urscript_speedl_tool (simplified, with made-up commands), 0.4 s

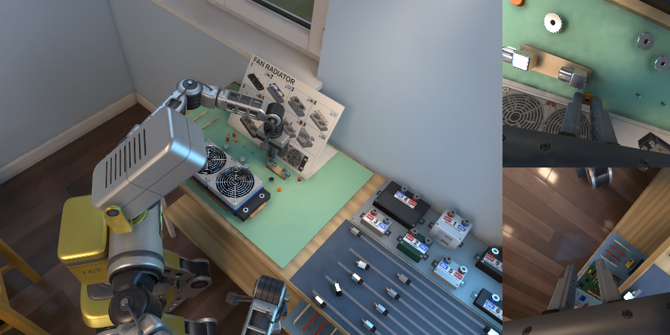R 43 1026 301, 0 100 0, -8 0 100, 27. L 81 1111 933, 0 100 1, -80 -1 60, 14. Base. Camera 1938, 0 79 62, 100 0 0

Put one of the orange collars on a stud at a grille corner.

right: speedl(in_tool([0.000, 0.000, 0.000, 0.00, 0.00, 0.00]), a=5)
right: rq_move(193)
left: speedl(in_tool([0.071, -0.026, -0.075, 0.00, 0.00, 0.00]), a=5)
left: rq_move(255)
set_base([0.000, 0.000, 0.000])
